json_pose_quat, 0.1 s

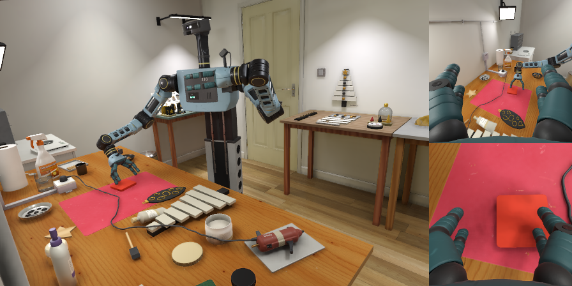R 442 -299 39, 7 64 -77, 99 -14 -2, 105, tips 19 -60 131, 19 60 131, -19 60 132, -19 -61 131. L 529 227 512, 13 -99 -7, -99 -12 -3, 112, tips 19 66 131, 19 -66 131, -19 -66 131, -19 66 131. Base. Camera 1343 713 568, -84 -45 -29, -45 89 -7
{"right": {"position": [0.442, -0.299, 0.039], "rotation": [0.230, -0.711, -0.616, -0.250], "gripper": 0.105, "thumb": [0.019, -0.060, 0.131], "index": [0.019, 0.060, 0.131], "middle": [-0.019, 0.060, 0.132], "ring": [-0.019, -0.061, 0.131]}, "left": {"position": [0.529, 0.227, 0.512], "rotation": [0.444, 0.543, -0.490, 0.517], "gripper": 0.112, "thumb": [0.019, 0.066, 0.131], "index": [0.019, -0.066, 0.131], "middle": [-0.019, -0.066, 0.131], "ring": [-0.019, 0.066, 0.131]}, "base": [0.000, 0.000, 0.000]}

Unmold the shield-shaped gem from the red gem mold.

{"right": {"position": [0.455, -0.305, 0.056], "rotation": [0.248, -0.709, -0.609, -0.253], "gripper": 0.104, "middle": [-0.019, 0.062, 0.131]}, "left": {"position": [0.531, 0.226, 0.511], "rotation": [0.445, 0.543, -0.490, 0.517]}}
